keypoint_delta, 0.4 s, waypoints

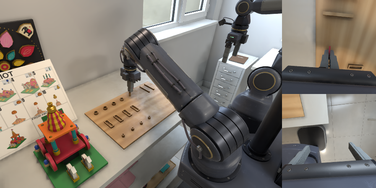R 444 338 830, 0 100 0, 71 0 71, 110. L -45 550 841, 0 100 0, 71 0 -70, 3. Base. Camera 600, 1 57 82, 100 -3 0

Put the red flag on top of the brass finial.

R500500500 L495437491498501504504501498 B500500500
